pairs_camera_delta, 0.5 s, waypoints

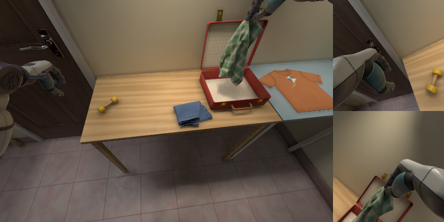R 320 -353 511, -17 17 97, -31 -94 11, 0, tips 19 49 154, 29 60 154, 3 60 154. L -460 -104 588, -6 42 91, 28 88 -39, 41, tips 22 -27 153, 29 -88 155, 6 -88 155. Base. Head -6 54. Camera 598, 0 -59 -81

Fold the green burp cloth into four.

R: position x=-90 y=+14 z=-31 rotation rx=+1.7 ry=-5.3 rz=-5.8 thumb thumb_x=+7 thumb_y=+37 thumb_z=-17 index index_x=-1 index_y=-23 index_z=-11 middle middle_x=+3 middle_y=-11 middle_z=-6 | L: position x=+0 y=+0 z=+0 grip=+1 thumb thumb_x=+0 thumb_y=+0 thumb_z=+0 index index_x=+0 index_y=-1 index_z=+0 middle middle_x=+0 middle_y=+0 middle_z=+0 | base forward=+0 left=+0 turn_left=+0.0
